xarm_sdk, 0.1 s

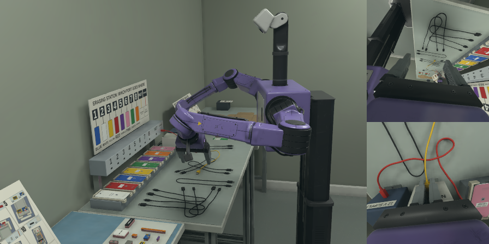R 512 -510 49, -2 0 -100, 21 98 0, 13. L 395 331 241, -12 -56 -82, 98 -21 0, 84. Base. Camera 316 1574 691, 9 -97 -24, -100 -8 -5
right.set_servo_cartesian([512.3, -509.6, 49.1, -179.8, -0.9, 167.8])
right.set_gripper_position(115)
left.set_servo_cartesian([394.8, 330.8, 241.4, 179.8, 35.1, 77.6])
left.set_gripper_position(760)
base.move(0.0, 0.0, 0.0)

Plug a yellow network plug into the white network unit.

right.set_servo_cartesian([512.2, -509.5, 49.0, -179.9, 0.2, 167.9])
right.set_gripper_position(215)
left.set_servo_cartesian([397.7, 329.7, 240.7, 180.0, 35.1, 77.7])
base.move(0.2, 0.0, 0.1)
